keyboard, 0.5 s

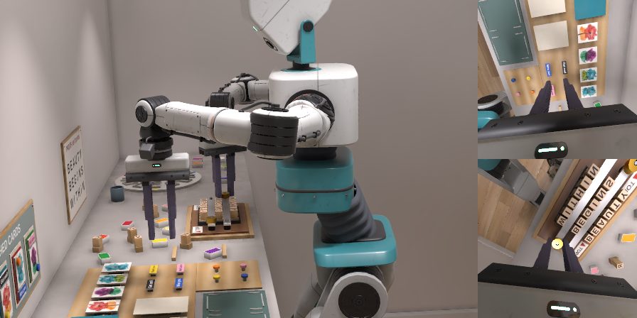R -62 547 1987, -1 100 1, -90 0 -43, 27. L -181 481 1445, 0 100 0, -100 0 -4, 31. Base. Camera 1422, -1 22 98, 100 4 0

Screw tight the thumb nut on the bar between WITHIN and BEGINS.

R> r1 e13 z15
